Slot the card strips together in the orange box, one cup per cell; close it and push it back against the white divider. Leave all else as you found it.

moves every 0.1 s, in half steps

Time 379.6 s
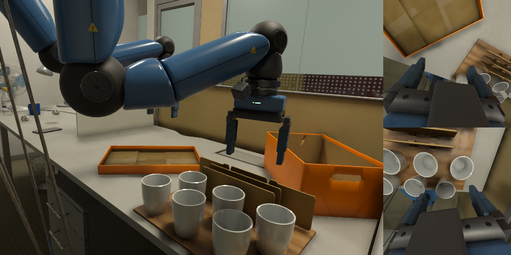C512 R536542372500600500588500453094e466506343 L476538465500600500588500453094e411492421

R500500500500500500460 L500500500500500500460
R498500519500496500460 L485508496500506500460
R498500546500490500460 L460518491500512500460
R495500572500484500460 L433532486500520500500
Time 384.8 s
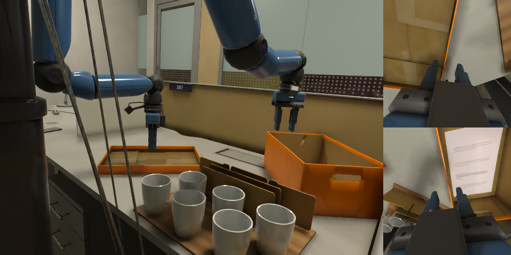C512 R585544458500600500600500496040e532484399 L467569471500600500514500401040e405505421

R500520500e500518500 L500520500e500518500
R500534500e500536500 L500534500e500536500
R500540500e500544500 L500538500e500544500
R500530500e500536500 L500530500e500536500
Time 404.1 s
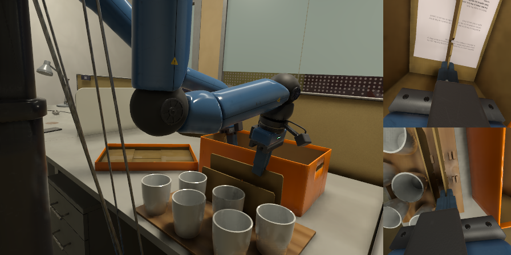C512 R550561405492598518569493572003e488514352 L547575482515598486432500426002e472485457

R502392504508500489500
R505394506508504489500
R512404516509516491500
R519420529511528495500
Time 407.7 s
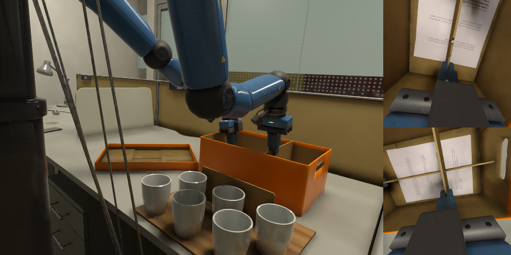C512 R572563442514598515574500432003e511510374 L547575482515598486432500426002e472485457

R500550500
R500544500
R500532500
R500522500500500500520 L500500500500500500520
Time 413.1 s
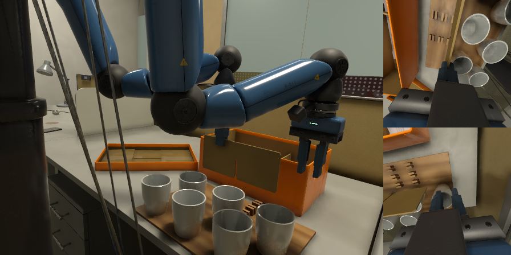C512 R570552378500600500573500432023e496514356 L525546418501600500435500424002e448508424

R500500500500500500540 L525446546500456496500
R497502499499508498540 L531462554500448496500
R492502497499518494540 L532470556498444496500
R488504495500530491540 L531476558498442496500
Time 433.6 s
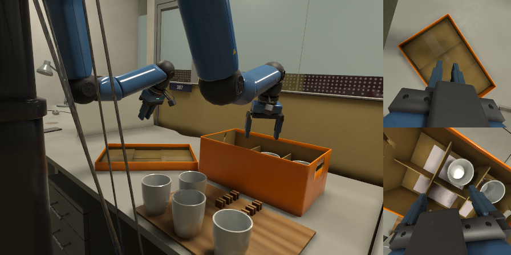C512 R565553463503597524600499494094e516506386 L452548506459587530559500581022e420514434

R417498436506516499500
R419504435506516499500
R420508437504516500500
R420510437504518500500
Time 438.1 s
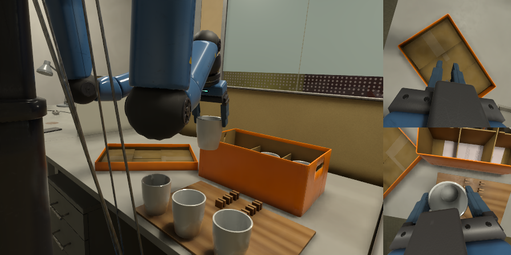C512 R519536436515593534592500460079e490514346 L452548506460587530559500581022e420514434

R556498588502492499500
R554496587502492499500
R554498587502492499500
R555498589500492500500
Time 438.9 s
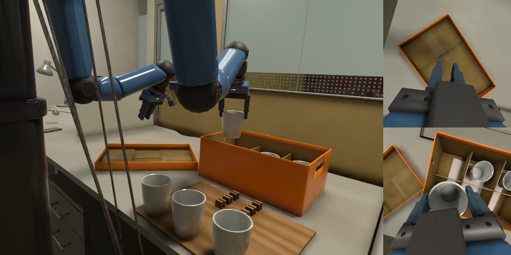C512 R544536476510593536596500472079e507508386 L452548506460586530559500581022e420514434

R553498585500492500500
R551498582500494500500
R542498568502494499500
R531498549
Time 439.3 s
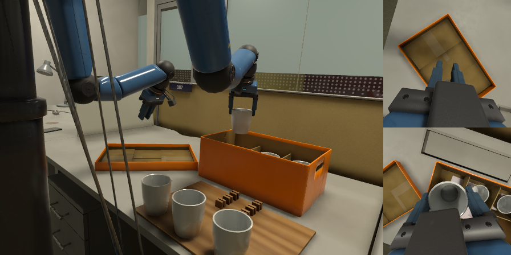C512 R555536494508593536597500477079e515498402 L452548506460586530559500581022e420514434

R514498524
hold
hold
R497498499500498500500
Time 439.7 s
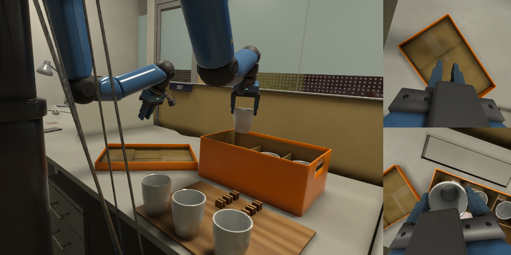C512 R556536497508593537597500478079e517495405 L452548506460586530559500581022e420514434

hold
R500514500
R498542501
R497568499
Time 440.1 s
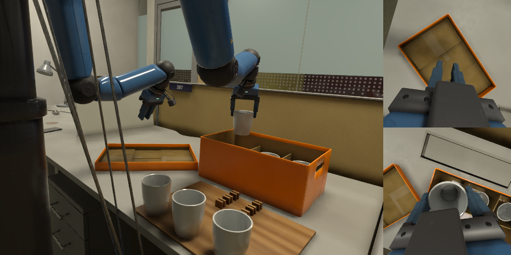C512 R556541497508593537598500478079e517495404 L452548506460587530559500581022e420514434

R497588499
R497598499
R500602500
R500592500
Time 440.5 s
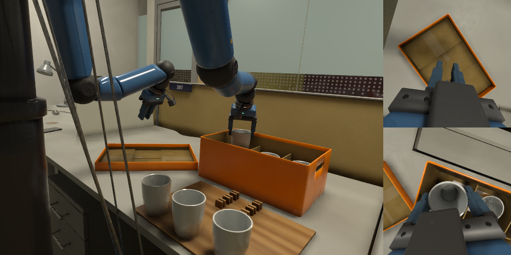C512 R556562498508593537598500479079e517495405 L452548506460586530559500581022e420514434

R499578498
R499556498
R499534498
R500518500500500500511
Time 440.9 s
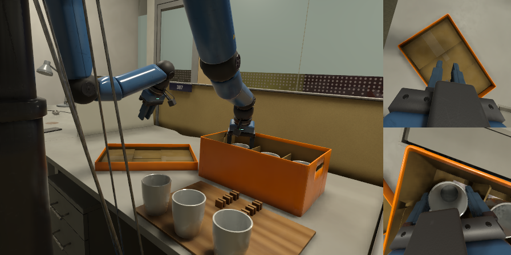C512 R556576497508593537598500478079e519491409 L452548506460587530559500581022e420514434

hold
hold
hold
hold
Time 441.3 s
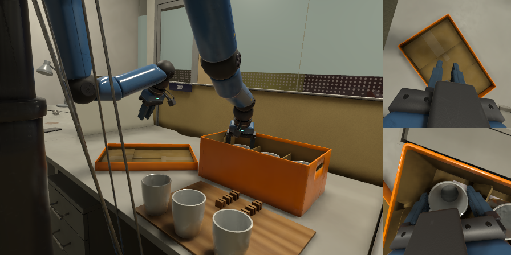C512 R556577497508593537598500478090e519490410 L452548506460587530559500581022e420514434

hold
hold
hold
hold
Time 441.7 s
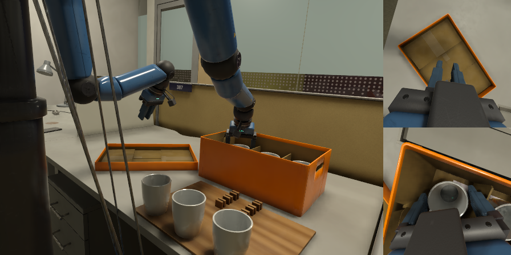C512 R556577497508593537598500478090e519490410 L452548506460587530559500581022e420514434

R500468500
R500436500
R499414494500502500500
R497404486500506500504
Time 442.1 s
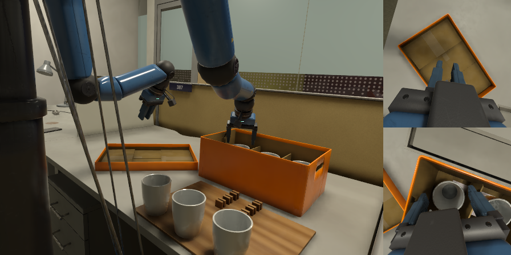C512 R556565497508593537598500478090e517495405 L452548506459587530559500581022e420514434

R491424455500520500500
R486456425500534500500
R481480407498540501500
R480492401498544501500
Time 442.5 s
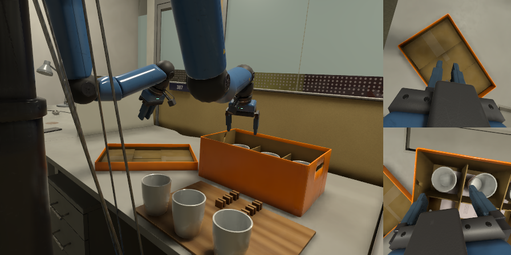C512 R554553483516593534590500457094e510505391 L452548506460587530559500581022e420514434

R480498399500544500500
R480500401500544500500
R480500401498544501500
R480500399498544501500
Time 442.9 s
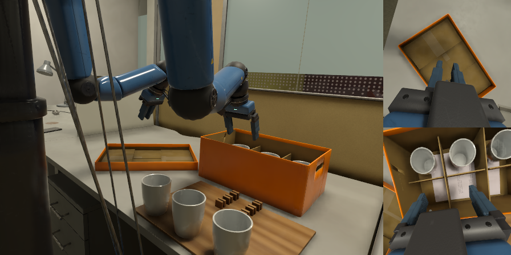C512 R550552461526593527571500430094e501512374 L452548506460587530559500581022e420514434

R480502399500546500500
R480504399500546500500
R479508397498544501500
R480510399498544501500
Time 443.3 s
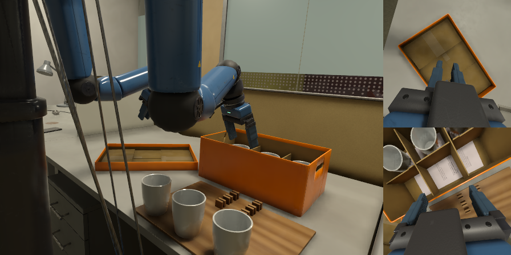C512 R545553439533593517544501410094e494514357 L452548506460587530559500581022e420514434

R480510399497544499500
R478510400499544498500
R478510400500544500500
R478510400498542501500
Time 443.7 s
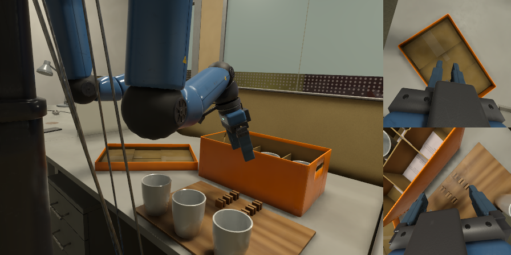C512 R541555416537593505511501401094e486513342 L452548506460587530559500581022e420514434

R478508400498542501500
R478508400500544500500
R478510400500544500500
R476510400498544501500
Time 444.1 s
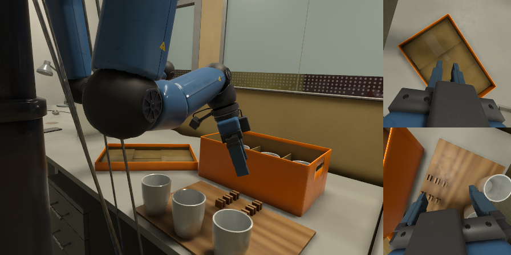C512 R536557394536593492478501402094e478509327 L452548506460587530559500581022e420514434

R476508400497544499500
R476508400499544498500
R475508403500542500500
R478508409498540501500
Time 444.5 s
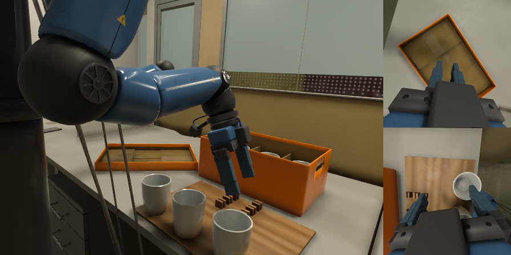C512 R531559371532593481447500415094e466503318 L452548506460586530559500581022e420514434

R482506426498532501500
R487504451500522500500
R492502475
hold
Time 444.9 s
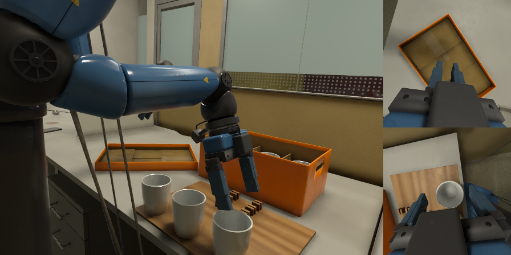C512 R528560360527593475433500426094e456499318 L452548506460587530559500581022e420514434

hold
R503500501500502500500
hold
R500502500
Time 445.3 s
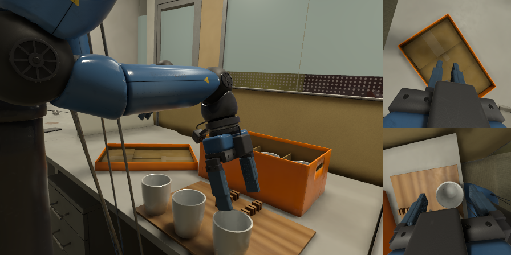C512 R529560360527593475432500426094e456499318 L452548506460586530559500581022e420514434

R497520499
R498542501
R498554501
R500554500
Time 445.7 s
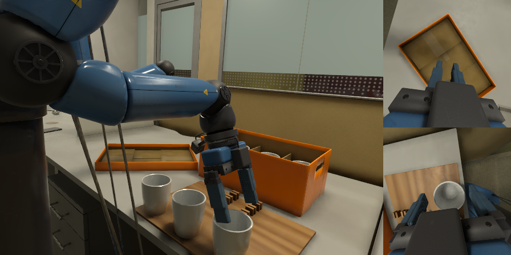C512 R528568360527593475432500426094e457499319 L452548506460587530559500581022e420514434

R500548500
R500538500500500500460
R498522501500500500460
R498506501500500500460
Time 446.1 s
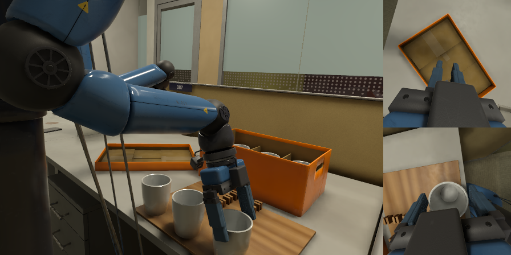C512 R528576360527593475432500426086e458500320 L452548506460587530559500581022e420514434

R500500500500500500460
R500498500500500500490
R500498500500500500490
R503494501500498500490
R505470506500496500500
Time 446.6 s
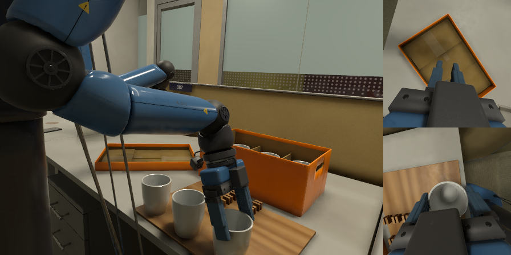C512 R528576360527593475433500426081e458500320 L452548506459586530559500581022e420514434

R511442514500490500500
R531432536500476500500
R550436560499462498500
R560440573499456498500
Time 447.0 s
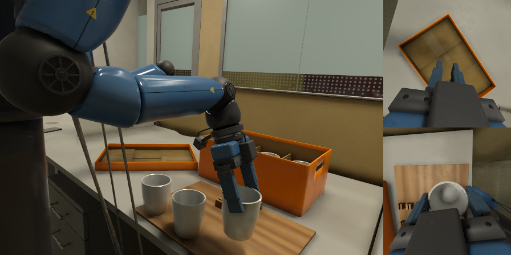C512 R535563368532593480447500415081e462503322 L451548506460587530559500581022e420514434

R564442576500454500500
R564444576501452502500
R563442574500452500500
R561442575502452499500
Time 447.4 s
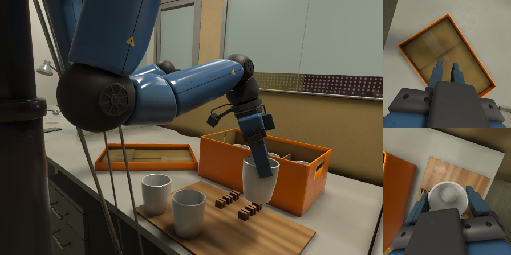C512 R549550385536593492480499402081e472510334 L452548506459586530559500581022e420514434

R559442576502452499500
R561444575500452500500
R561448575500452500500
R559460576499452498500
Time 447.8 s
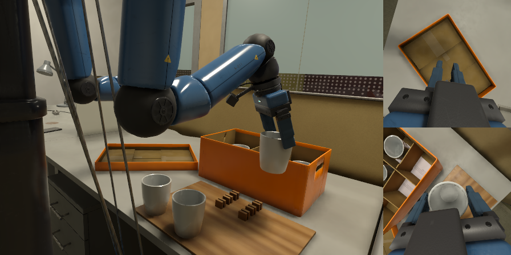C512 R562538402536593506517500402081e486514348 L452548506460586530559500581022e420514434

R559474576499452498500
R559488576502452499500
R556498573502452499500
R554502569500454500500
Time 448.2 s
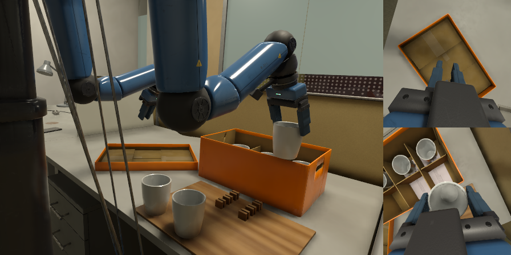C512 R575535419532593519552500415081e500514361 L452548506460587530559500581022e420514434

R550504567500456500500
R539502552502466499500
R526500534502478499500
R512500516500488500500
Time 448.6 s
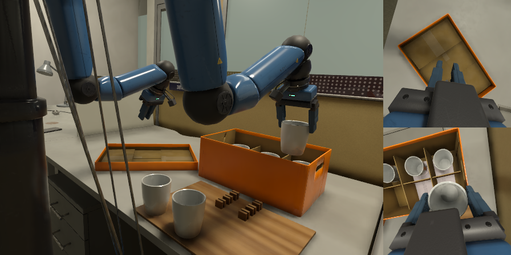C512 R584536431526593527572500431081e510512368 L452548506459586530559500581022e420514434

hold
hold
hold
R499526498
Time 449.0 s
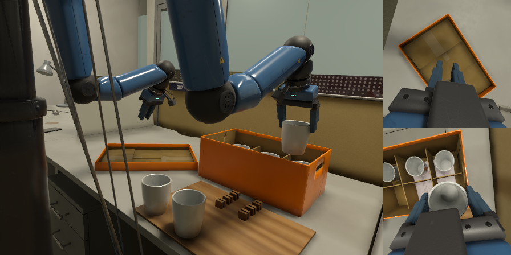C512 R584536431525593527574500432081e511511369 L452548506460586530559500581022e420514434

R500558500
R499582498
R499594498
R499602498
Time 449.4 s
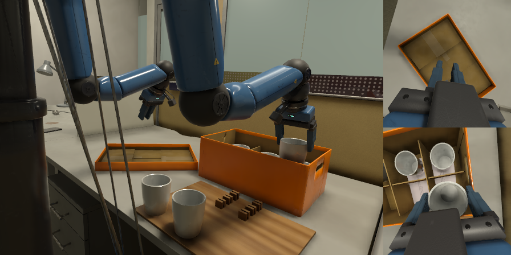C512 R584553431525593527574500432081e507513366 L452548506460587530559500581022e420514434

R499600498
R497586499
R497568499
R499546498
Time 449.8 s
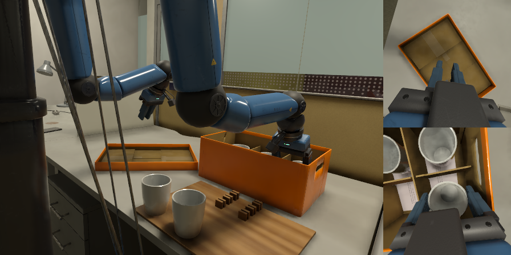C512 R584573431525593527574500432081e506513365 L452548506460587530559500581022e420514434

R500528500500500500510
R500512500500500500509
hold
hold
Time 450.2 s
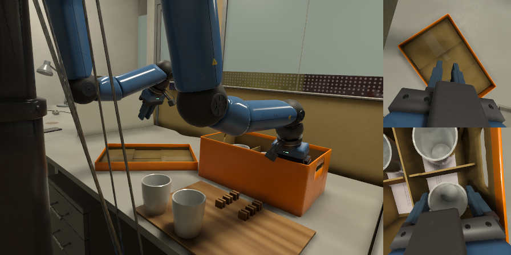C512 R584577431525593527574500432082e507513366 L452548506460586530559500581022e420514434

hold
hold
hold
hold
R500468500
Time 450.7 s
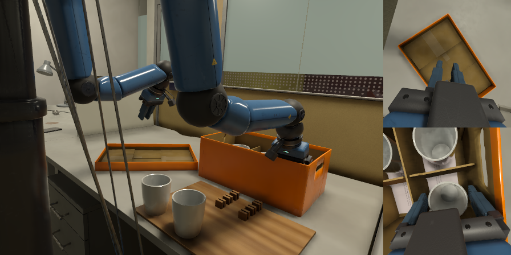C512 R584576431525593527574500432090e507513366 L452548506459586530559500581022e420514434

R497436499
R494412496500502500500
R485404492499506503504
R456424475499516507500
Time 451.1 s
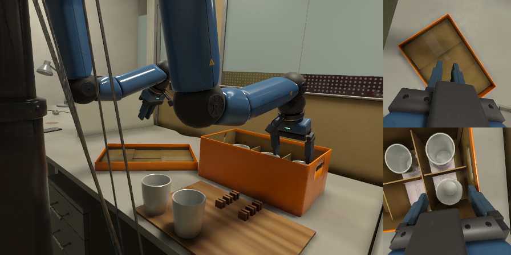C512 R581557429525593527571501430090e505513365 L452548506459586530559500581022e420514434

R428454457496526511500
R409478446495532513500
R403492443495536513500
R402500441495538513500
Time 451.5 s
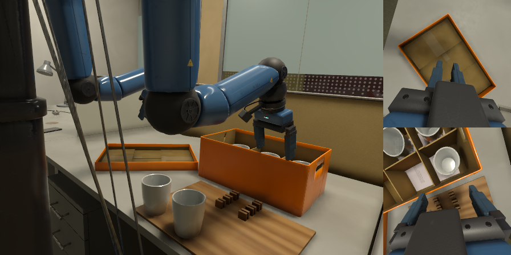C512 R562553418522596518551504414094e494515356 L452548506459586530559500581022e420514434

R402504441495536513500
R401508444496536515500
R401514444496536515500
R400516442495536513500
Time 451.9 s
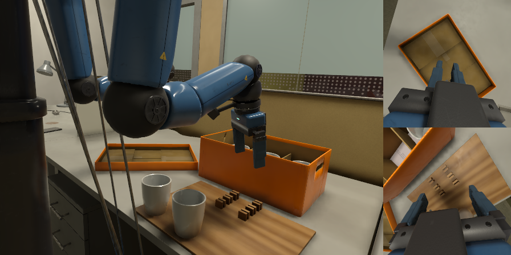C512 R540555405516598510525505403094e481513342 L452548506459586530559500581022e420514434

R401516444495536513500
R401516444496536515500
R403516443496534515500
R404516445496534515500
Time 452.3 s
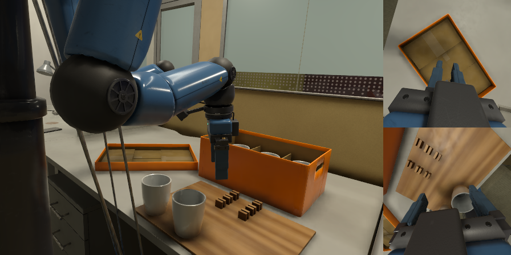C512 R519558392507600503498503400094e473507324 L452548506460587530559500581022e420514434

R407514447495534513500
R423512457496528511500
R443508470498520510500
R470504484498512505500
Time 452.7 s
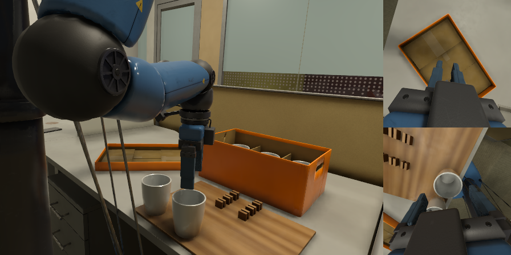C512 R504560383500600500479500402094e474501309 L452548506460586530559500581022e420514434

hold
hold
hold
R499522503
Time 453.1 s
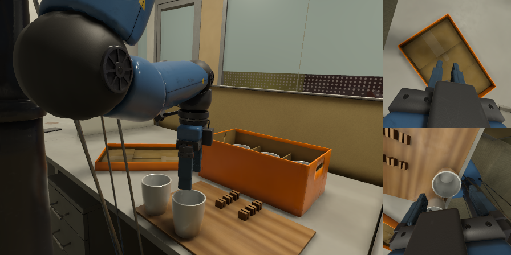C512 R503561383500600500478500402094e475500308 L452548506460587530559500581022e420514434

R499544503
R499552503
R500554500
R500548500
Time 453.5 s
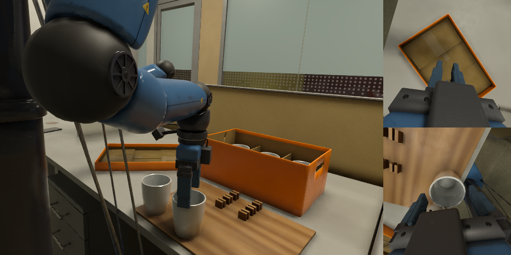C512 R503573383500600499478499402094e476501310 L452548506460587530559500581022e420514434

R500538500
R500520500
hold
R500500500
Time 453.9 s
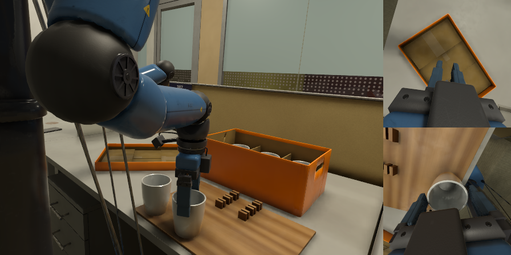C512 R503577383500600500478500402094e476501310 L452548506460587530559500581022e420514434

R500500500501500502460
R500500500500500500460
R500498500500500500460
R500498500500500500460
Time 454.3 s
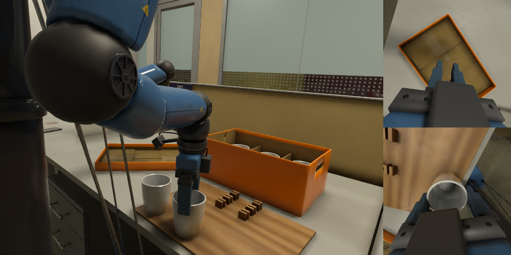C512 R503577383500600500478500402082e475501310 L452548506460587530559500581022e420514434

R500500500500500500490
R498500501500500500490
R500494500500500500490
R504474505
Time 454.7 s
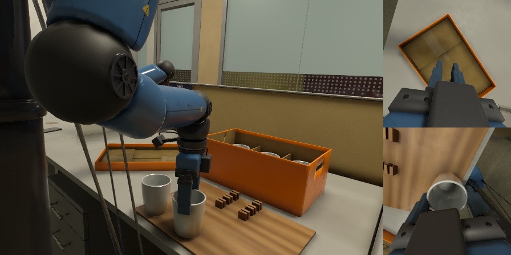C512 R504576383500600500478500402081e476501310 L452548506460586530559500581022e420514434

R511450513502498499500
R526436534502496499500
R543436552502494499500
R553440563501494497500
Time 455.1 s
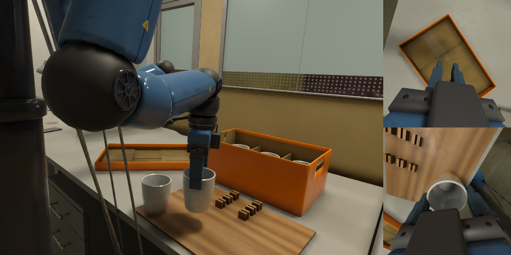C512 R510562392500600501482501402081e475505317 L452548506460586530559500581022e420514434

R557444568501494497500
R557446568502492499500
R557448568504492498500
R557448566505492496500
